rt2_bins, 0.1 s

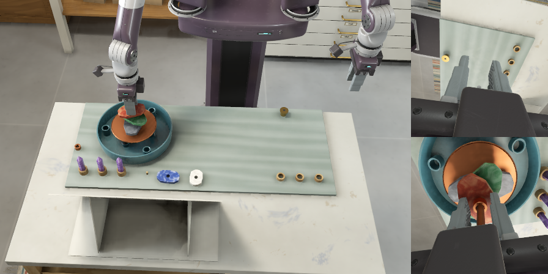R 397 -345 897, 0 0 -100, 100 -1 0, 31. L 394 308 1032, -1 0 -100, 100 1 -1, 31. Base. Camera 1348 -105 1972, -62 -1 -79, -3 100 2

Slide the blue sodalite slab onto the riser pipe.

0 128 128 129 128 128 128 170 128 128 128 128 128 128 171 128 128 128
